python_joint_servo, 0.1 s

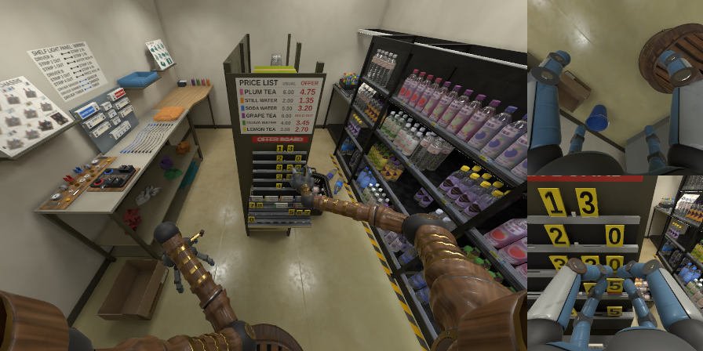R joints 45 63 -112 85 -28 -50 -118, 927 -221 245, 97 0 -24, -17 -71 -68, 27, tips 0 -19 174, 18 0 173, 6 28 177, -26 -6 177. L joints 101 -26 -65 121 -24 -108 44, 445 354 99, 0 0 -100, 0 -100 0, 195, tips 0 110 179, 110 0 179, 0 -110 179, -110 0 179. Torso joints 544. Base. Head 0 43. Camera 120 -2 974, 73 0 -68, 0 -100 0
right.servo_j([0.780, 1.106, -1.960, 1.491, -0.481, -0.867, -2.055])
right.gripper.move(0.027)
right.move_thumb(0.000, -0.019, 0.174)
right.move_index(0.018, 0.000, 0.173)
right.move_middle(0.006, 0.028, 0.177)
right.move_ring(-0.026, -0.006, 0.177)
left.servo_j([1.755, -0.445, -1.126, 2.117, -0.420, -1.885, 0.763])
left.gripper.move(0.195)
left.move_thumb(0.000, 0.110, 0.179)
left.move_index(0.110, 0.000, 0.179)
left.move_middle(0.000, -0.110, 0.179)
left.move_ring(-0.110, 0.000, 0.179)
torso.move(0.544)
base.move(0.000, 0.000, 0.000)
head.move(-0.001, 0.749)

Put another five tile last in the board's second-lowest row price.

right.servo_j([0.762, 1.116, -1.966, 1.481, -0.447, -0.879, -2.082])
right.gripper.move(0.012)
right.move_middle(0.000, 0.017, 0.172)
right.move_ring(-0.017, 0.000, 0.173)
left.servo_j([1.756, -0.445, -1.127, 2.116, -0.420, -1.885, 0.764])
head.move(-0.002, 0.750)
